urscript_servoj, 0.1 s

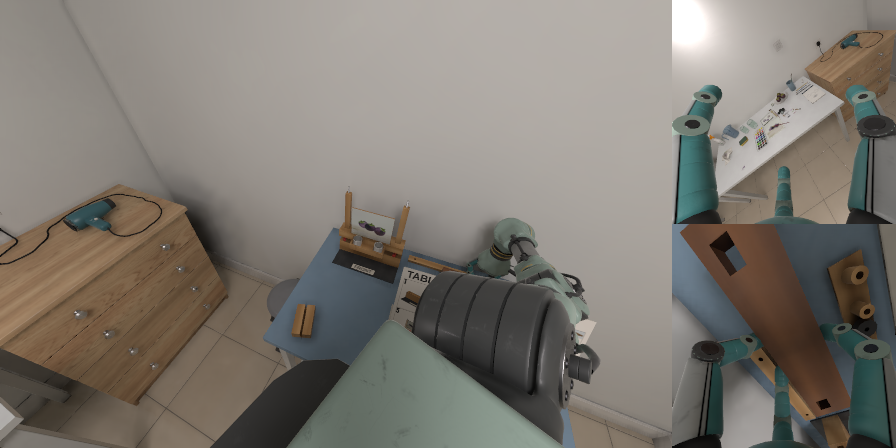R joints 150 131 -127 49 82 -94 -87, 35 -763 63, 0 0 -100, 65 76 0, 59, tips 0 -32 146, 44 26 147, -27 12 145. L joints 157 24 68 117 -36 -144 6, 215 592 670, 95 9 -30, 8 -100 -4, 142, tips 0 82 147, 71 -41 147, -71 -41 147. Torso joints 492. Base. Head -48 43. Camera 77 -63 793, 49 -55 -68, -74 -67 0
servoj([2.6251, 2.2887, -2.2124, 0.8517, 1.4239, -1.6322, -1.5187]) # right
rq_move(150) # right
set_thumb([0.000, -0.032, 0.146]) # right
set_index([0.044, 0.026, 0.147]) # right
set_middle([-0.027, 0.012, 0.145]) # right
servoj([2.7420, 0.4272, 1.1817, 2.0370, -0.6255, -2.5139, 0.1086]) # left
rq_move(0) # left
set_thumb([0.000, 0.082, 0.147]) # left
set_index([0.071, -0.041, 0.147]) # left
set_middle([-0.071, -0.041, 0.147]) # left
set_torso([0.492])
set_base([0.000, 0.000, 0.0000])
set_head([-0.8389, 0.7459])

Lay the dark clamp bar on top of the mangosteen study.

servoj([2.5749, 2.3040, -2.1853, 0.9505, 1.4583, -1.6877, -1.4421]) # right
rq_move(176) # right
set_thumb([0.000, -0.024, 0.143]) # right
set_index([0.025, 0.013, 0.143]) # right
set_middle([-0.017, 0.014, 0.142]) # right
servoj([2.7423, 0.4282, 1.1818, 2.0362, -0.6254, -2.5138, 0.1086]) # left
set_base([0.000, 0.000, 0.0003])
set_head([-0.8374, 0.7451])
